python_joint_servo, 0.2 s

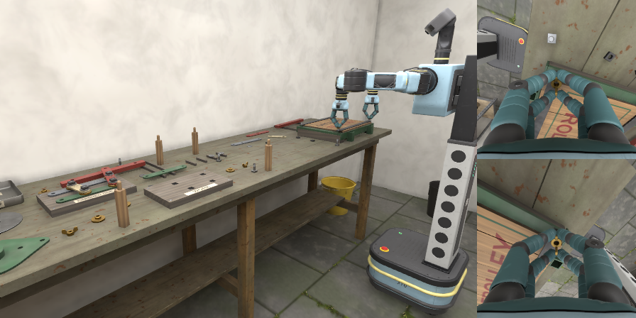R joints 79 53 -82 112 -96 92 28, 441 -196 918, 0 0 -100, -86 -50 0, 0, tips 18 -7 131, 19 7 131, -19 7 131, -19 -8 131. L joints 93 54 -97 112 -90 85 77, 440 198 923, 0 0 -100, 95 32 0, 0, tips 18 7 131, 19 -7 131, -19 -7 131, -19 7 130. Torso joints 676. Base. Camera -386 1779 1262, 68 -67 -30, -70 -71 0
right.servo_j([1.385, 0.930, -1.433, 1.952, -1.677, 1.600, 0.486])
right.gripper.move(0.000)
right.move_thumb(0.018, -0.007, 0.131)
right.move_index(0.019, 0.007, 0.131)
right.move_middle(-0.019, 0.007, 0.131)
right.move_ring(-0.019, -0.008, 0.131)
left.servo_j([1.630, 0.941, -1.701, 1.963, -1.572, 1.482, 1.346])
left.gripper.move(0.000)
left.move_thumb(0.018, 0.007, 0.131)
left.move_index(0.019, -0.007, 0.131)
left.move_middle(-0.019, -0.007, 0.131)
left.move_ring(-0.019, 0.007, 0.130)
torso.move(0.676)
base.move(0.000, 0.000, 0.000)

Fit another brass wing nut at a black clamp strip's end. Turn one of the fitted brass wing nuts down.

right.servo_j([1.378, 0.929, -1.437, 1.951, -1.686, 1.592, 0.486])
right.move_thumb(0.018, 0.003, 0.126)
right.move_index(0.019, -0.011, 0.121)
right.move_middle(-0.019, -0.011, 0.121)
right.move_ring(-0.019, 0.010, 0.122)
left.servo_j([1.619, 0.938, -1.708, 1.959, -1.584, 1.471, 1.346])
left.move_thumb(0.018, -0.003, 0.126)
left.move_index(0.019, 0.010, 0.121)
left.move_middle(-0.019, 0.010, 0.121)
left.move_ring(-0.019, -0.011, 0.121)
